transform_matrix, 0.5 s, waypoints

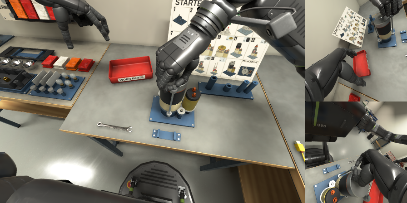R 344 8 1020, -8 8 -99, -65 75 11, 1, tips 18 33 106, 19 55 108, 6 43 74, -9 40 66, -21 39 59. L 458 278 1064, 0 -1 -100, -57 82 -1, 94, tips 15 8 124, 24 -101 125, 6 -102 125, -10 -41 66, -21 -39 59. Base. Camera 140 17 1267, 53 11 -84, 18 -98 -2
right matrix: -0.753 -0.654 -0.077 0.344 -0.658 0.748 0.082 0.008 0.004 0.113 -0.994 1.020; gripper: 0.001; thumb: 0.018 0.033 0.106; index: 0.019 0.055 0.108; middle: 0.006 0.043 0.074; ring: -0.009 0.040 0.066; little: -0.021 0.039 0.059
left matrix: -0.822 -0.570 0.005 0.458 -0.570 0.822 -0.009 0.278 0.001 -0.010 -1.000 1.064; gripper: 0.094; thumb: 0.015 0.008 0.124; index: 0.024 -0.101 0.125; middle: 0.006 -0.102 0.125; ring: -0.010 -0.041 0.066; little: -0.021 -0.039 0.059
base: 0.000 0.000 0.000

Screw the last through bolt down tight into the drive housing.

right matrix: -0.955 0.294 0.033 0.346 0.295 0.949 0.109 0.005 0.001 0.114 -0.993 1.020; gripper: 0.000; thumb: 0.018 0.039 0.103; index: 0.020 0.049 0.103; middle: 0.006 0.043 0.068; ring: -0.009 0.040 0.061; little: -0.020 0.040 0.054
left matrix: -0.822 -0.570 0.003 0.458 -0.570 0.822 -0.007 0.277 0.001 -0.007 -1.000 1.064; little: -0.021 -0.040 0.059
